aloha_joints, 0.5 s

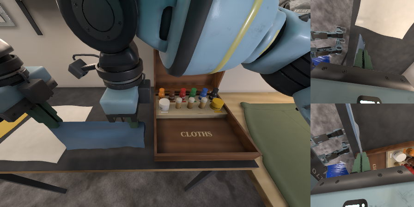R joints 142 5 -80 98 110 -99 7, 388 53 148, 1 -1 -100, 100 1 1, 3. L joints 145 60 -82 125 -65 104 -19, 386 255 148, 1 -1 -100, 100 2 1, 3. Torso joints 305. Base. Head 0 43. Camera 228 0 360, 73 0 -68, 0 -100 0
[2.535, 1.039, -1.422, 2.187, -1.130, 1.821, -0.328, 0.03, 2.482, 0.080, -1.389, 1.719, 1.917, -1.728, 0.115, 0.02, 0.305, 0.000, 0.000, 0.000, -0.001, 0.752]

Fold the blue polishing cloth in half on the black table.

[2.548, 1.049, -1.406, 2.215, -1.097, 1.831, -0.302, 0.05, 2.491, 0.076, -1.374, 1.742, 1.936, -1.732, 0.147, 0.04, 0.304, 0.000, 0.000, 0.000, -0.001, 0.751]
